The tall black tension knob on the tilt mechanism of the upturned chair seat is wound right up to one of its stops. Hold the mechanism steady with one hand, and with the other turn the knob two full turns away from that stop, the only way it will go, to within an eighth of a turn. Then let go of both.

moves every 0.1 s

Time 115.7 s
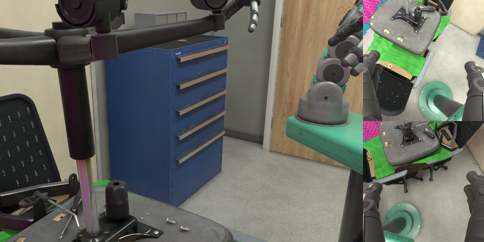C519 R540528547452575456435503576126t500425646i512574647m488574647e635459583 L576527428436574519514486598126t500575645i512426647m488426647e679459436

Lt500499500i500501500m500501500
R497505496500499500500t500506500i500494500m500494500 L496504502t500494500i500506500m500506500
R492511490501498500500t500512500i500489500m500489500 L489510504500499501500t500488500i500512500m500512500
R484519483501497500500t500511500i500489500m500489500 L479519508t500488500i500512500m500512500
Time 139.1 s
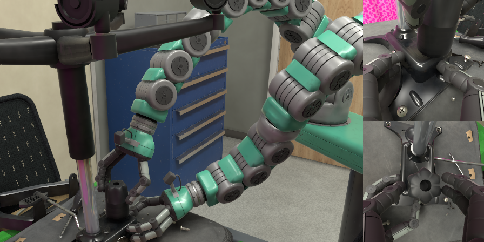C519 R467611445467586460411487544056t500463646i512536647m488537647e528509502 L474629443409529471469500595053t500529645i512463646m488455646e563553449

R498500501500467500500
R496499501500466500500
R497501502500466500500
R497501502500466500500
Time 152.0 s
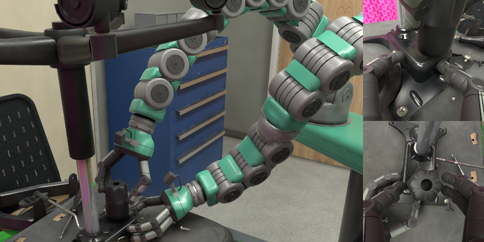C519 R467611445470586458408487538056t500463646i512536647m488536647e526510504 L475629443409529470469500595053t500529645i512463647m488455646e563553449

R496499500500465501500
R497501502500465500500
R497501502500471500500
R498499501500478500500
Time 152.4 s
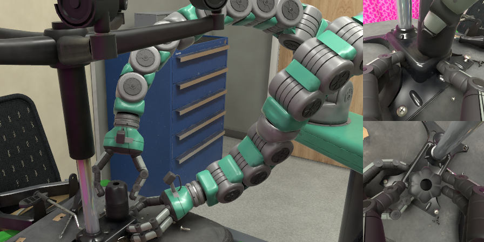C519 R466610446492586449401487493056t500463646i512536647m488536647e517517510 L475629443409529470469500595053t500529645i512463647m488455646e563553449

R500500500500487500500
hold
hold
hold
Rt500505500i500495500m500495500
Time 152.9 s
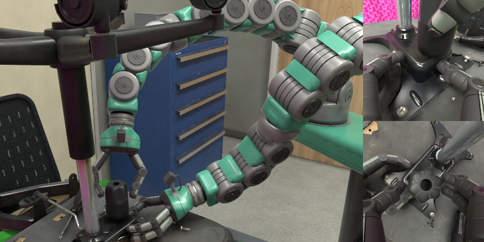C519 R466610446498586449403487482056t500463646i512536647m488536647e515520510 L475629443409529470469500595053t500529645i512463647m488455646e563553449

hold
Rt500505500i500495500m500495500
Rt500506500i500494500m500495500
Rt500501500i500494500m500495500
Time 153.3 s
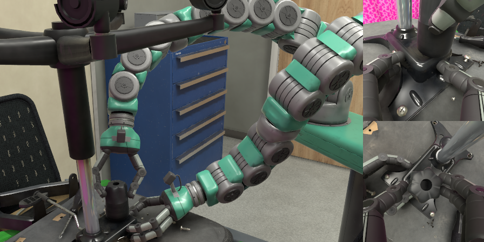C519 R466610446498586449402487482045t500468646i512530647m488530647e515520510 L475629443409529470469500595053t500529645i512463647m488455646e563553449

Ri500494500m500495500
Ri500500499m500495500
Rt500506499i500496499m500497500
Rt500519495i500486496m500489497
Rt500530489i500477493m500480493
R500500500500502500500t500533486i500473491m500475491
R500500500500508500500t500533486i500473490 Li500506499
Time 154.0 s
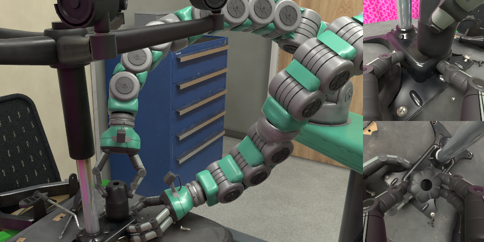C519 R466611446497586449402487484040t500470645i512528647m488527646e515520510 L475629443409529470469500595053t500529645i512463647m488455646e563553449

R500500500500515500500t500532487
R501500500500522500500
R501499499500527501500m500475491
R502499499500529500500
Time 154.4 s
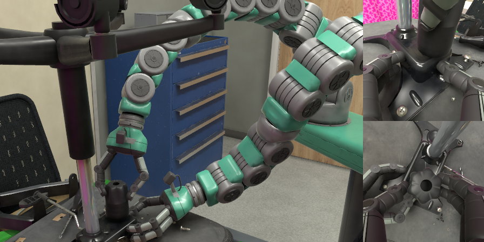C519 R467611445481586452402486515040t500470645i512527647m488527646e520514510 L474629443409529470469500595053t500529645i512463646m488455646e563553449

R501499499500529500500
R501500499500530500500
R501500499500530500500
R501499499500529500500e527494468
